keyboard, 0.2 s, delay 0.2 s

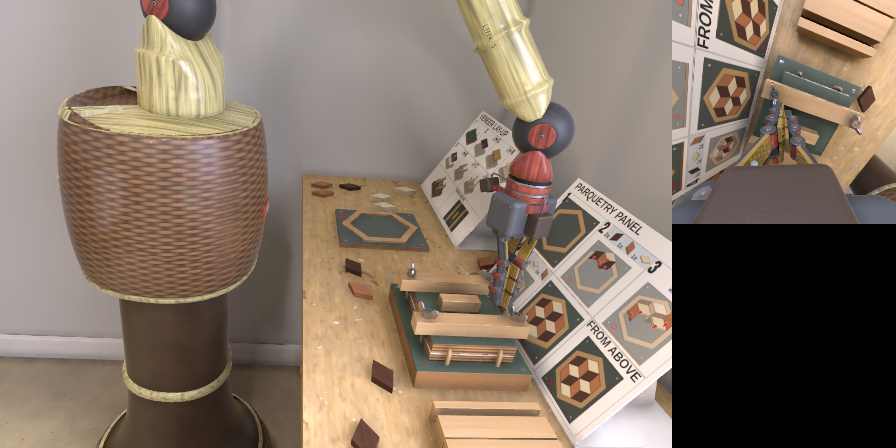R 316 429 680, 2 100 -1, -90 1 -44, 0. Base. Camera 556, 4 43 90, 100 -10 0

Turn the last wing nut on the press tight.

> d21 f1 s16
